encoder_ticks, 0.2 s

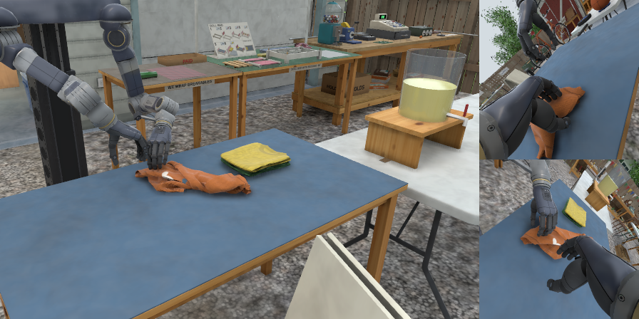R joints -27 65 56 53 -12 -103 -93, 589 -52 122, 0 0 -100, 9 100 0, 60, tips 15 9 124, 21 84 126, 4 84 125, -12 85 122, -28 87 109. L joints 56 15 -65 94 50 -55 -44, 507 87 30, 24 -24 -94, -67 66 -34, 50, tips 15 -14 124, 21 -79 125, 4 -80 125, -12 -80 121, -27 -82 109. Torso joints 566. Base. Camera 1650 -597 639, -66 63 -41, 68 73 3
1741,2791,2685,2655,1907,871,995,60,15,9,124,21,84,126,4,84,125,-12,85,122,-28,87,109,2688,2220,1314,3117,2617,1427,1552,50,15,-14,124,21,-79,125,4,-80,125,-12,-80,121,-27,-82,109,566,0,0,2048

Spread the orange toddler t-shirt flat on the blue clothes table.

1741,2791,2685,2654,1907,872,995,60,15,9,125,21,84,125,4,85,125,-12,85,122,-28,87,109,2686,2216,1313,3109,2618,1436,1544,50,15,-15,124,21,-79,125,4,-79,125,-12,-80,121,-27,-82,109,566,0,0,2048
